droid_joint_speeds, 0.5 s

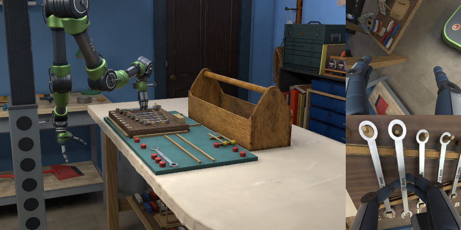R joints -40 24 77 25 -78 130, 491 169 1048, 2 -10 -99, 0 -99 10, 8, tips 0 -13 144, 12 12 146, -12 12 146. L joints 87 -5 59 -3 -71 -63, 161 452 744, 54 2 -84, -74 -47 -49, 126, tips 0 75 145, 12 -74 147, -12 -74 147. Torso joints 833. Base. Camera -150 -1919 1528, 35 91 -23, 93 -36 0

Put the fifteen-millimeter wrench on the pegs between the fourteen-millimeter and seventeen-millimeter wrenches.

[0.01, 0.00, -0.07, 0.02, 0.05, -0.03, 1.00, 0.000, 0.000, 0.000, 0.000, 0.000, 0.000, 0.000, 0.000, 0.000, 0.00, 0.00, 0.00, 0.00, 0.00, 0.00, 0.00, 0.000, 0.000, 0.000, 0.000, 0.000, 0.000, 0.000, 0.000, 0.000, 0.000, 0.000, 0.000, 0.000]
